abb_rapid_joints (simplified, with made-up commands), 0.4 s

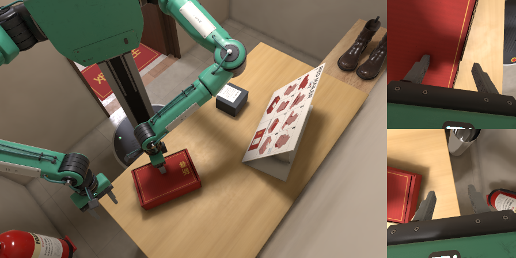R joints 98 38 -123 101 72 -55 48, 634 -216 182, 31 -2 -95, 37 -92 14, 60. L joints 77 17 -107 95 73 -70 -9, 514 4 86, 2 0 -100, -100 3 -2, 79. Torso joints 758. Base. Camera 952 31 994, -49 15 -86, 42 91 -8
T_ROB_R: MoveAbsJ [98.5,38.5,-122.9,101.5,71.5,-55.3,48.2], v10, fine, tool0;
T_ROB_R: g_MoveTo 59.7;
T_ROB_L: MoveAbsJ [76.5,16.8,-107.3,95.0,73.2,-70.3,-8.6], v10, fine, tool0;
T_ROB_L: g_MoveTo 79.4;
Set_torso [757.8];
Set_base [0.0,0.0,0.0];

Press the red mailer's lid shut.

T_ROB_R: MoveAbsJ [98.6,38.6,-122.9,101.6,71.5,-55.4,48.3], v10, fine, tool0;
T_ROB_L: MoveAbsJ [79.1,17.8,-104.9,97.7,76.6,-73.6,-8.9], v100, fine, tool0;
T_ROB_L: g_MoveTo 79.8;
Set_base [-0.1,0.1,0.0];
